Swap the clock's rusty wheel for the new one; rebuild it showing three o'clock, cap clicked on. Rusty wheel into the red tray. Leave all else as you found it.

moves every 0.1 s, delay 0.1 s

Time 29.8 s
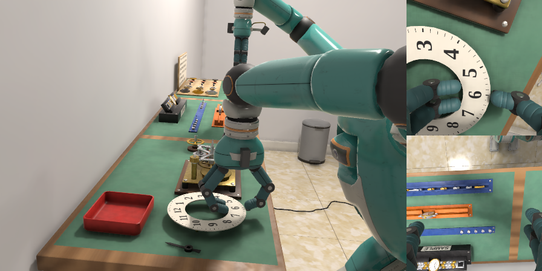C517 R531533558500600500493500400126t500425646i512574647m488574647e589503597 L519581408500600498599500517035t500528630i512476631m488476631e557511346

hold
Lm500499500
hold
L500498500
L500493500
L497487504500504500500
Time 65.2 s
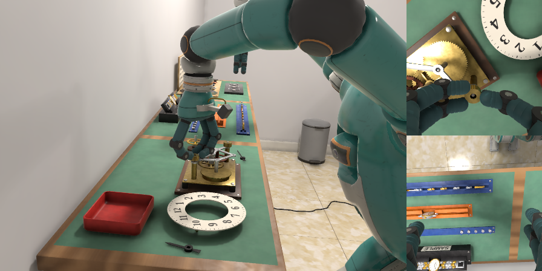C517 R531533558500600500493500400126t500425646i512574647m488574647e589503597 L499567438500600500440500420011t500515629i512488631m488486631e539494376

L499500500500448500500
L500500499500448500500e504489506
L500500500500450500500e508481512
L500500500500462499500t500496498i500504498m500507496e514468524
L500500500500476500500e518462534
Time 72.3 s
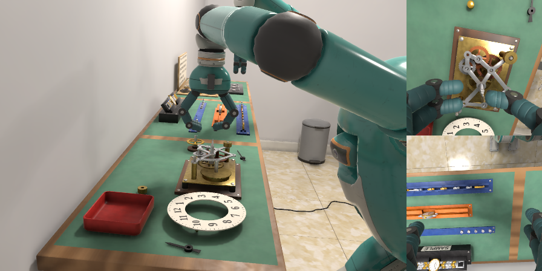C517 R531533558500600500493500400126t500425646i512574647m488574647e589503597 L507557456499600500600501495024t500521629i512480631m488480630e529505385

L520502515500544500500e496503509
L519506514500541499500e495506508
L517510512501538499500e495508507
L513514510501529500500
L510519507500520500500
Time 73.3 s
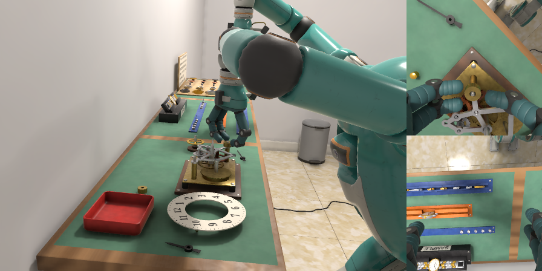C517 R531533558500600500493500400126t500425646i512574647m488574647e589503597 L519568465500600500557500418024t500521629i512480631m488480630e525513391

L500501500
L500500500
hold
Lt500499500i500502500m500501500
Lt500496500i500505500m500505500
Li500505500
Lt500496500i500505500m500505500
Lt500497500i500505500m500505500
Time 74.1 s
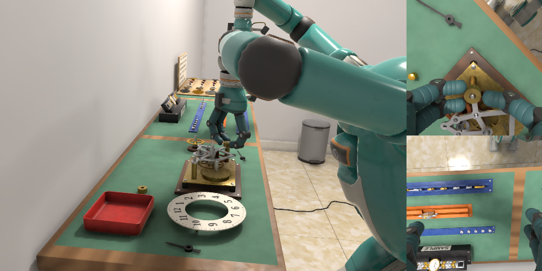C517 R531533558500600500493500400126t500425646i512574647m488574647e589503597 L519569465500600500557500418017t500518629i512484631m488484630e525513391

Lt500497500i500505500m500505500
Lt500502500i500500499m500505500
Lt500500499i500502498m500500499
Lt500498498i500503498m500501499
Lt500496498i500504498m500502498
Lt500497499
L500499500500497500500
L500499500500494500500i500505498m500503498
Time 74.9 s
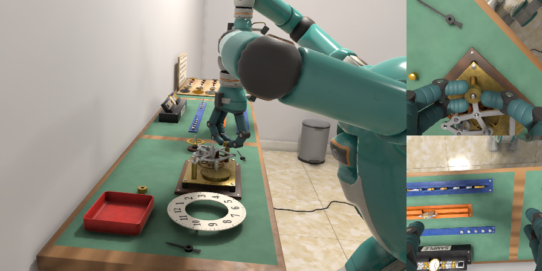C517 R531533558500600500493500400126t500425646i512574647m488574647e589503597 L519569465500600500558500418012t500516629i512486631m488487630e525513391

L500498500500486500500i500504498
L501498500500476500500t500497498i500505498
L501499500500463500500e503490501
L501499500500452499500
L500499500500447499500
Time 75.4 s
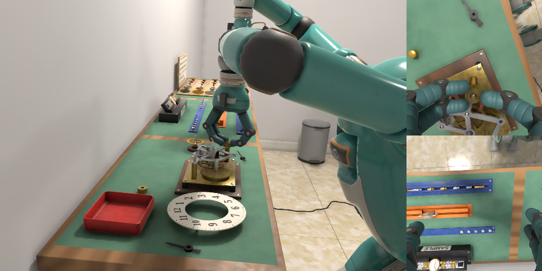C517 R531533558500600500493500400126t500425646i512574647m488574647e589503597 L519569465500600500589500453012t500516629i512486631m488487630e526511391

L500499501500446500500m500504498e503490501
L500499501500445500500
L500499501500444500500
L500500500500445499500e504489502
L500500501500445499500
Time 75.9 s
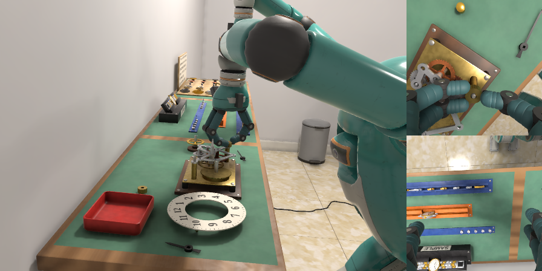C517 R531533558500600500493500400126t500425646i512574647m488574647e589503597 L519569466500600500585500553012t500516628i512487631m488487630e527507391

L500500501499445499500
L500500501499445500500e504489503
L499500501500445500500
L499500500500445500500e505488502
L499500500500445500500
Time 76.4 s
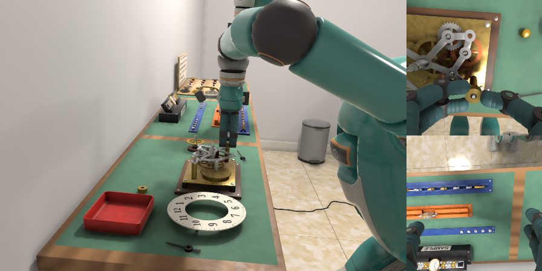C517 R531533558500600500493500400126t500425646i512574647m488574647e589503597 L519569466500600500497500600012t500515628i512487631m488486630e529501393

L499500500500445499500
L499500500500445499500e506488504
L499500500500445500500
L499500500499445500500
L499500500500445499500e506488504
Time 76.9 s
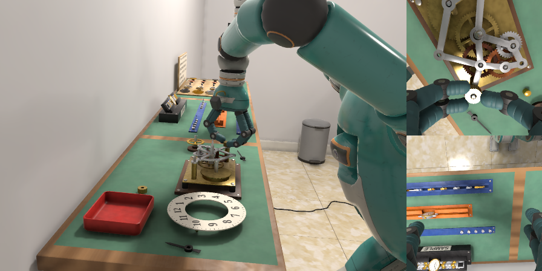C517 R531533558500600500493500400126t500425646i512574647m488574647e589503597 L518569465500600500412500547012t500515628i512487631m488486630e532494394

L499500500500445499500
L499500500500446500500t500498500i500504497
L499500500500445500500e509485507
L499500500500444499500e505492504
L499499500500445499500
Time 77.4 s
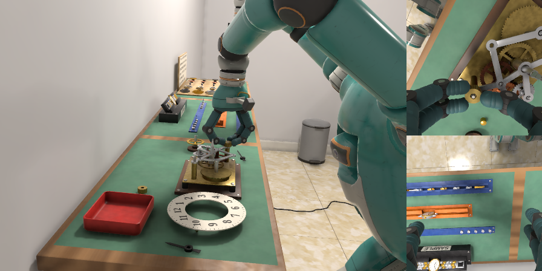C517 R531533558500600500493500400126t500425646i512574647m488574647e589503597 L519568465500600500415500448012t500515628i512487631m488486630e536487397

L499500499500445499500
L499500500499445500500
L499500500499445500500
L500500500500455500500e510486509
L500500500500469499500e518477518
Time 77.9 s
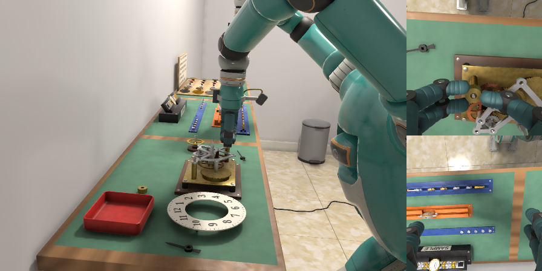C517 R531533558499600500493500400126t500425646i512574647m488574647e589503597 L519568465500600500500500400011t500515628i512487630m488487630e540482400

L499500499500482499500e518478519
hold
Li500505497
hold
hold
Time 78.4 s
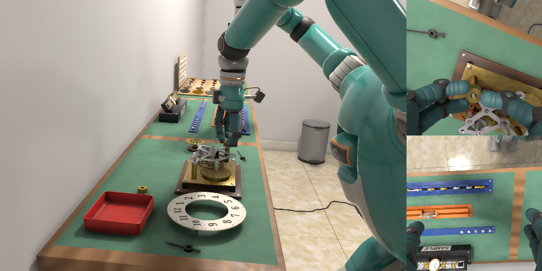C517 R531533558500600500493500400126t500425646i512574647m488574647e589503597 L519568465500600500522500403012t500515628i512487630m488487630e546474406

L499500499500502501500t500499500i500502499m500501499
L499500499500504501500t500501500i500499500m500499500
L499500499500512500500t500502500i500498500m500498500e492509491
L499500500500523500500t500503500i500497500m500497500
L499501500500536500500t500503500m500497500e483522483
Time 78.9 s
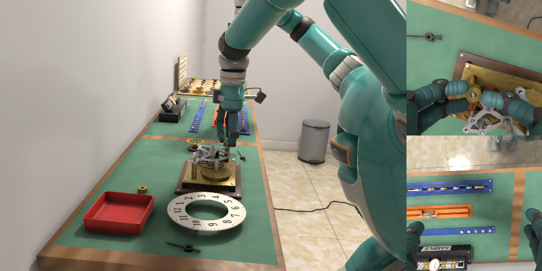C517 R531533558499600500493500400126t500425646i512574647m488574647e589503597 L519568465500600500509500400014t500517629i512485630m488486630e544476404

L500500500500548500500t500501500
L500500499500553500500i500498500m500498500
L500500501500554500500t500500501
L500501501500555500500
L499500501500554501500
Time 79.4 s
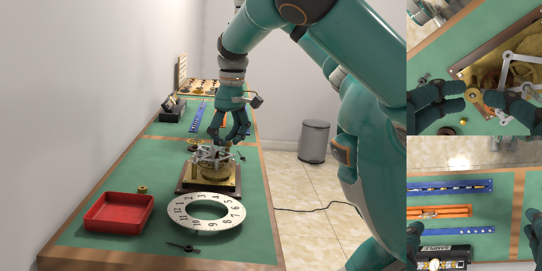C517 R531533558499600500493500400126t500425646i512574647m488574647e589503597 L518568465500600500426500433019t500519629i512483631m488483630e537486397

L500500500500554501500
L500500500500554500500e494511495
L500500501500555500500
L500500501500555500500
L500501500500555500500e494511497
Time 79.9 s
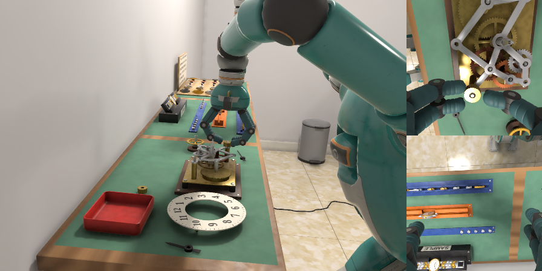C517 R531533558499600500493500400126t500425646i512574647m488574647e589503597 L518568465500600500405500530019t500519629i512482631m488482630e533493394

L501501500501555500500
L501500501501555501500
L501500501500555501500
L500500500500554501500e496509499
L501500500500555500500
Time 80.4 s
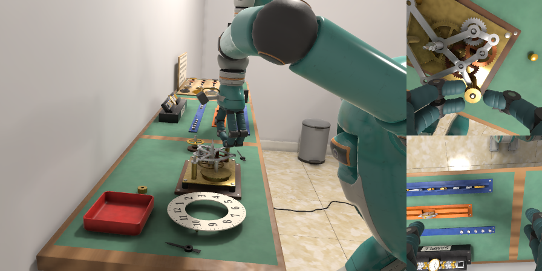C517 R531533558500600500493500400126t500425646i512574647m488574647e589503597 L518568466500600500478500597019t500519629i512482631m488482630e529500393

L501500500500555500500
L501501500500554501500e497509497
L501500500501554501500
L500499499500555500500
L500500499500555500500e497508499
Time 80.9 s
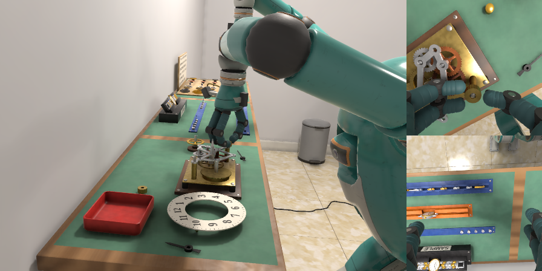C517 R531533558500600500493500400126t500425646i512574647m488574647e589503597 L519568466500600500573500569019t500519629i512482631m488482630e527506392

L501501500500554500500
L501500500500555501500
L500500499501555501500e498508498
L500500499501555500500
L499500499500555500500
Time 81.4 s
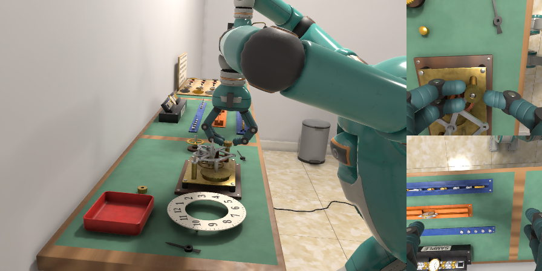C517 R531533558500600500493500400126t500425646i512574647m488574647e589503597 L519568465500600500596500472019t500519629i512482631m488482630e526511391

L499500500500555501500
L500500500500555501500e498507500
L500500500500545500500
L499500500500530500500
L499501499500517500500
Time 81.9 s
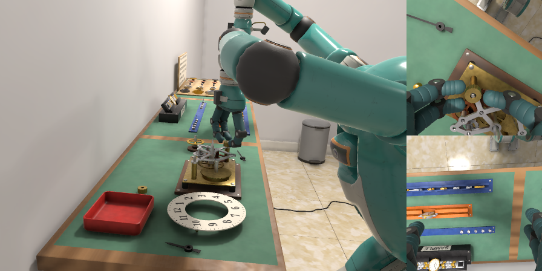C517 R531533558499600500493500400126t500425646i512574647m488574647e589503597 L519568465500600500535500406019t500519629i512482631m488482630e524515391

hold
hold
L501500500500499500500t500498500i500502500m500501500
L500500500500497500500t500495500i500505500m500505500
L500500500500495500500t500495500
